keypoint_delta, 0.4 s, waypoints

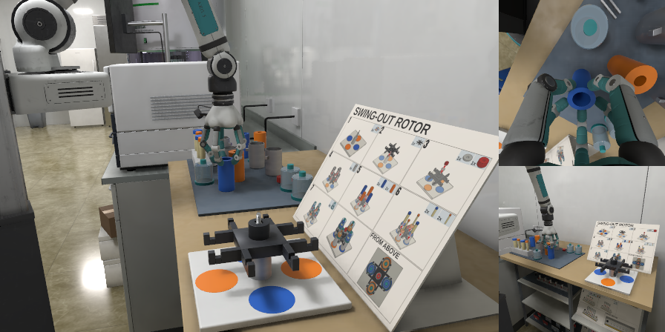R -75 273 1077, -1 100 0, 100 1 -4, 45, tips 0 -29 147, 27 -9 146, 19 24 147, -19 26 147, -30 -9 147. Base. Camera 376, -1 27 96, 100 3 0

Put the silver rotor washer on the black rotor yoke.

R500500500487500501512500500t500493500i507498500m503505500r497503500l495498500 B500500500
